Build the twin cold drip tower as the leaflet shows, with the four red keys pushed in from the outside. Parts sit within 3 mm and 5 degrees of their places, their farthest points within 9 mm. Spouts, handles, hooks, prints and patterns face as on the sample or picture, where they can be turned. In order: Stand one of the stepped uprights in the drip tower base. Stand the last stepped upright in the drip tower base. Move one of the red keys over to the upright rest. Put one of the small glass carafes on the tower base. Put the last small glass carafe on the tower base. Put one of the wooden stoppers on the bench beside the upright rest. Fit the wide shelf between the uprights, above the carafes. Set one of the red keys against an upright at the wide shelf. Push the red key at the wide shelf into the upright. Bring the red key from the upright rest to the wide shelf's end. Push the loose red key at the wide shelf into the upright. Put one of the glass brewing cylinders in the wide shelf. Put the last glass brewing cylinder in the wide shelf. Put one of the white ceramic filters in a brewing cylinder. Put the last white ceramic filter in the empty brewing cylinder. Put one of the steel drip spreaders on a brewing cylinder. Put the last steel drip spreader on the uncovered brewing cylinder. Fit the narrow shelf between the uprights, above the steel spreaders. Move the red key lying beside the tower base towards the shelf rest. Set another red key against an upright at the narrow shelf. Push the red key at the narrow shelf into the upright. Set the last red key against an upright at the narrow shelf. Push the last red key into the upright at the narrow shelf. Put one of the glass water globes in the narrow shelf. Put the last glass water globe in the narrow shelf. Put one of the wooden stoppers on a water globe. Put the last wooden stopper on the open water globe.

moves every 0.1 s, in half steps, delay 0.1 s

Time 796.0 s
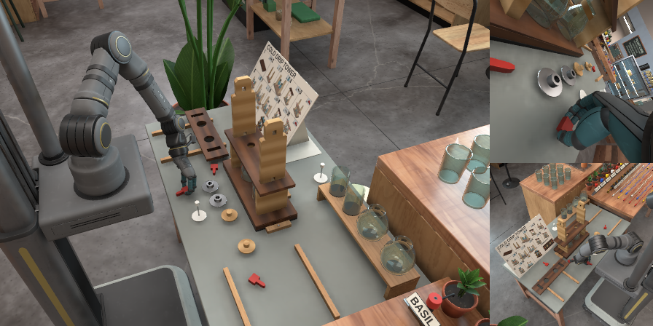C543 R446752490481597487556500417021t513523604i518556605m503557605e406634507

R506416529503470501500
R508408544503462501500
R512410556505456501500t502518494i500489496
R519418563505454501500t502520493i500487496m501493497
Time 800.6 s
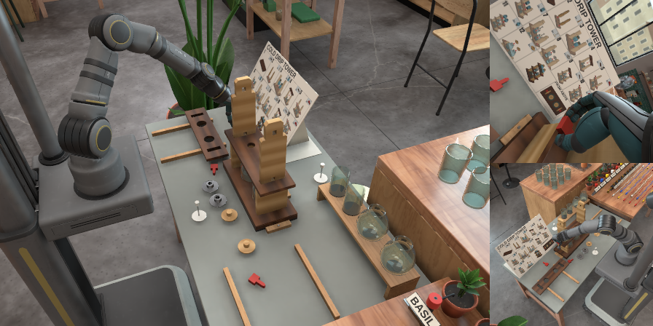C543 R491713526507597477594501535034t513516604i518563605m503563605e415615491

R502498499
R500490500
R499478505t500497500i500503500m500503500
R491462517504500500500t500492500i500508500m500508500
R483452531510500501500t500486500i500513500m500513500
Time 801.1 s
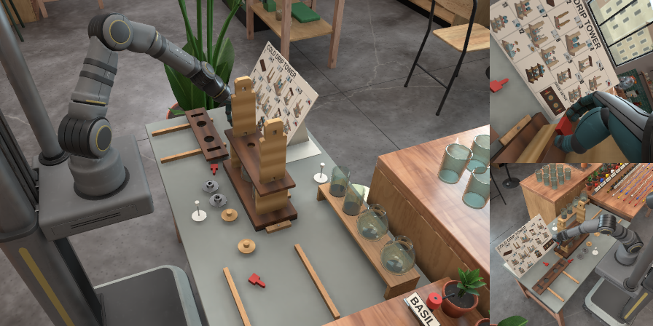C543 R491710527507597478594501535039t513514604i518565605m503565605e415614490

R475450540523500500500t500483500i500517500m500517500
R471458541533500501500t500483499i500514500m500516500
R468466536541498503500m500511500
R467474534544494507500i500505500
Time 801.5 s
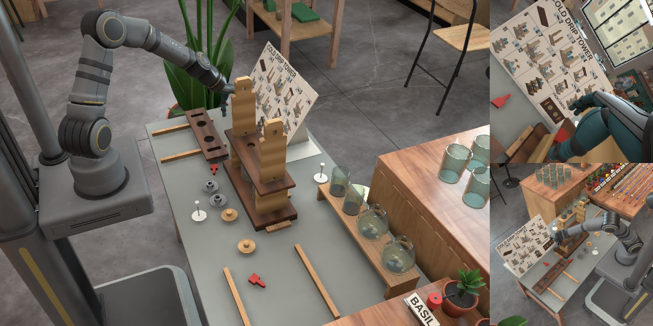C543 R487704533507599488594497535073t513497604i518582605m503582605e412610487

R466478529544492511500
R465482528543492514500
R463484524544496516500
R461488521544500518500
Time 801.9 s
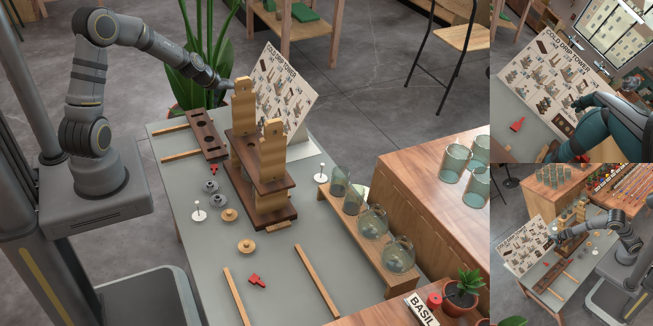C543 R481700540502599514593493537080t513491603i518587605m503587605e410606481

R458492516542504519500
R456494508542510519500
R456498496538516517500
R459502485535522516500
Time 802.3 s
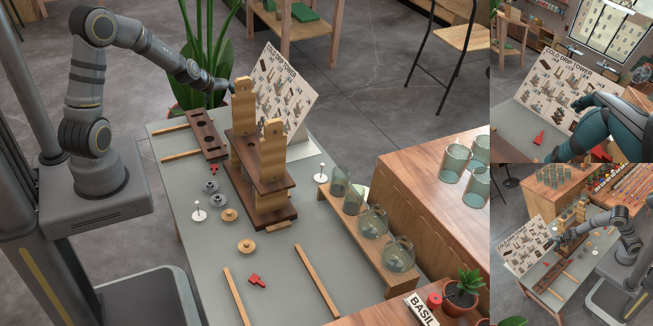C543 R473698544492591541594494533080t513491603i518587605m503587605e409603476

R467506473532528514500
R478508464529534510500
R488508461527538507500
R493510460524540504500
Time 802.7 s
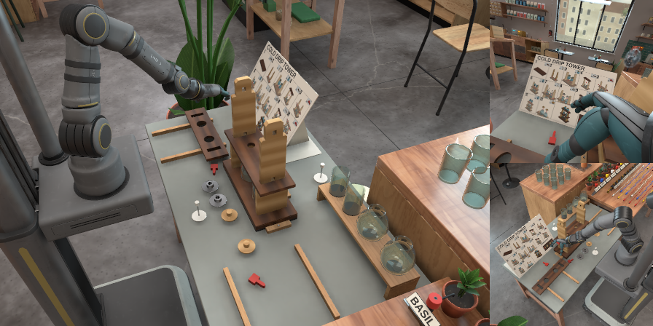C543 R467698540494581559599496515080t513491603i518587605m503587605e405603476

R498510462520540502500e467506519
R501510462519542500500
R503508466518542499500
R504508467517544497500
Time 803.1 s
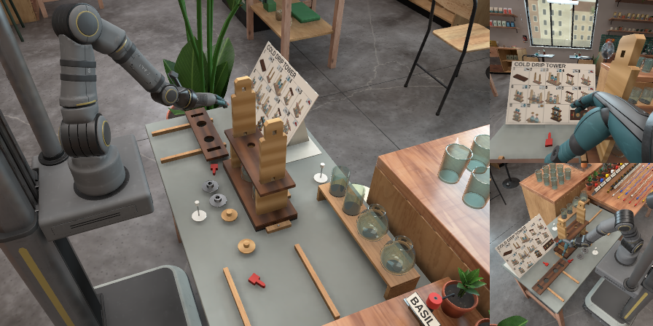C543 R467699535506573568600497494080t513491603i518587605m503587605e401603478

R505508469516544495500
R506508471516544492500
R506508471515542491500
R507508473515542491500
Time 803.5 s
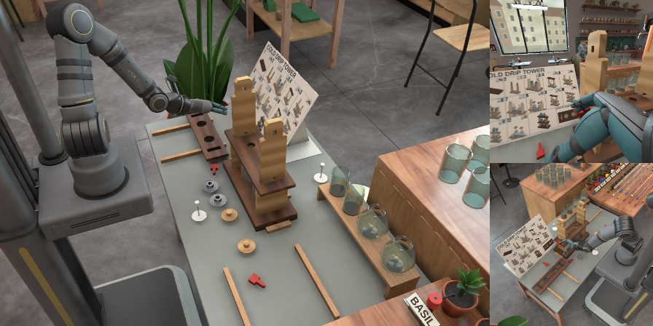C543 R468700530526566571595497468080t513491603i518587605m503587605e395606483

R510508473514544492500e459534536
R511508475515544491500
R511508475514544489500
R511508475513542487500
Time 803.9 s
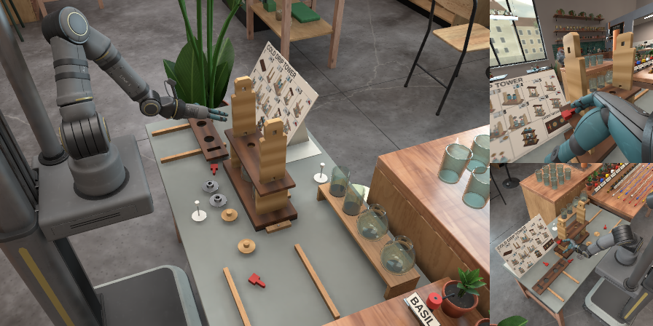C543 R470702525549557566582496443080t513491603i518587605m503587605e387613491

R512510474511542487500
R516512472511542487500
R524514467508544486500
R532516464502542485500
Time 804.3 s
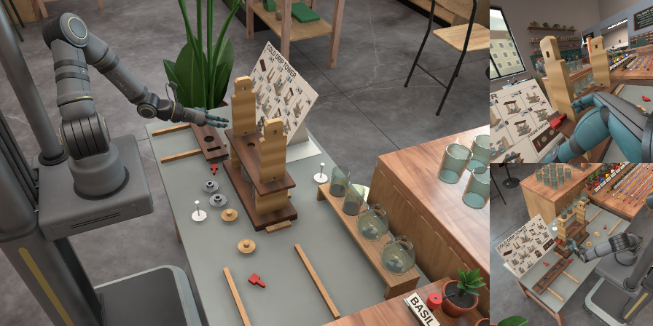C543 R473703520569548555565494424080t513491603i518587605m503587605e385619497

R544522469499536487500
R555526479498526489500
R557526494
R552524506
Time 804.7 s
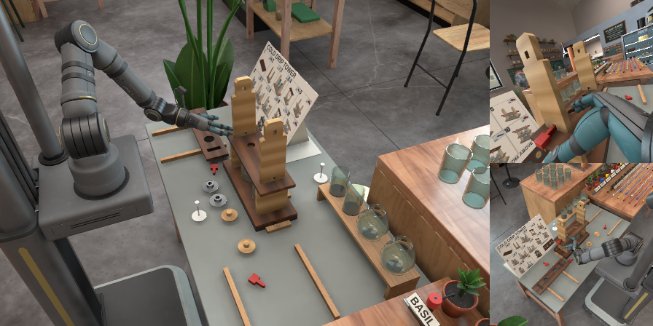C543 R481707515582542540548490413080t513491603i518587605m503587605e390628504

R546522514500502500500e521536523
R543520517
R537516515
R531512512t500506501i499496501m500498500
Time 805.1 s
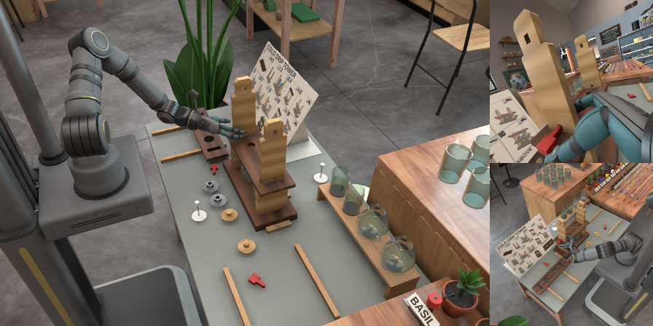C543 R487710517583541538546489412080t513491603i518587605m503587605e393633507

R517508509500506500500t500509501i499494501m500495500
R508504505500512500500
R502500503500518500500t500501500i500496500m500495500
R501500502500520500500i500497499m500495500
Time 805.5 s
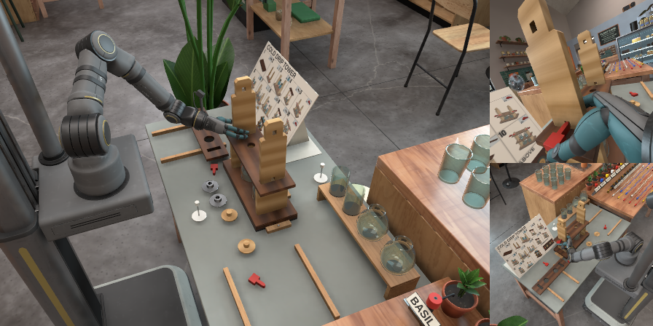C543 R491712519584541536543489411072t513497604i517582606m503584605e396635509

R501500502500520500500t500506501i501500500m500499500
R499502503500520500500t501521501i500492501m500496500
R499500503500516500500t502537497i500480501m500490500
R500500500500512500500t502540494i499475499m500488499
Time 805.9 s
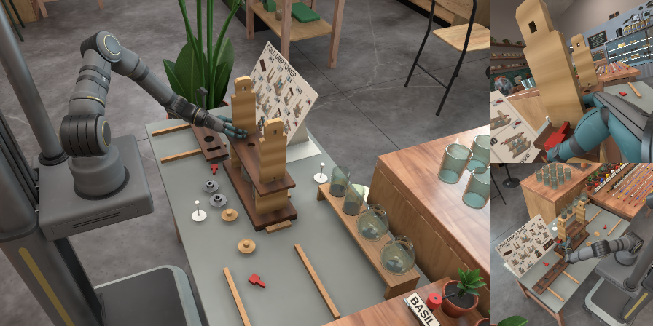C543 R491712519588541525532489406065t513501605i518578606m503579605e400636509

Rt501539492i499477499m500490499
R504502500500506500500t502537490i499480498m500494499
Rt503537485i500471492m500485497
R503502498497504499500t504537483i500467489m500482496
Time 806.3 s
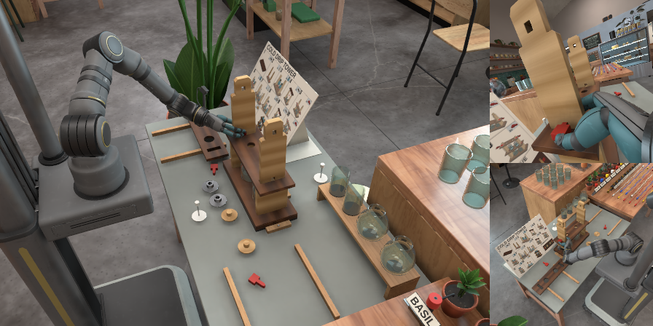C543 R491712519588541522528490405038t513518605i517568606m503569605e401636509

Rt505538482i499466487m500480495
R504500495496504498500t506537482
R505498497496504498500t505539481
R506498494t506542479i488472489m500487496
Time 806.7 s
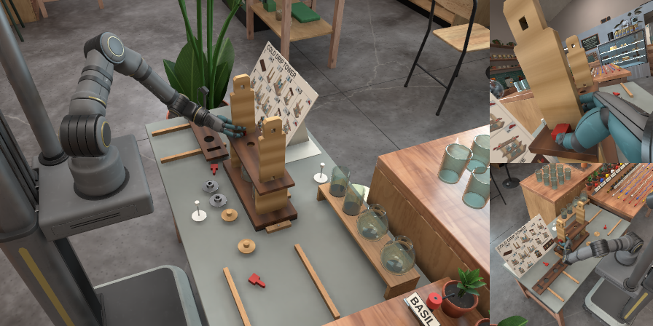C543 R491712519589541520527489404032t512517604i529562605m504562604e401636509

R506498494495502499500t507544479m500489497
Ri488472489
R506498494496504498500t508543479m500488496
Ri490470488
